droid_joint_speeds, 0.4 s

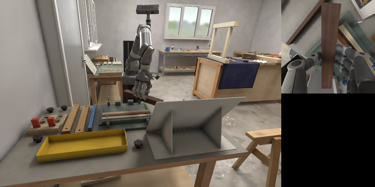R joints -26 31 -25 86 -9 77 16, 657 75 983, 2 -2 -100, 78 -63 3, 38, tips 0 -31 175, 30 30 178, 0 30 178, -30 30 178. Torso joints 684. Base. Camera 1546 -4 1353, -93 6 -37, 5 100 3

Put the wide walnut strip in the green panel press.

[0.51, -0.06, 0.29, 0.14, -0.04, -0.19, -1.49, 0.85, 0.000, 0.000, 0.000, 0.000, 0.000, 0.000, 0.000, 0.000, 0.000, 0.000, 0.000, 0.000, 0.000, 0.000, 0.000, 0.000]
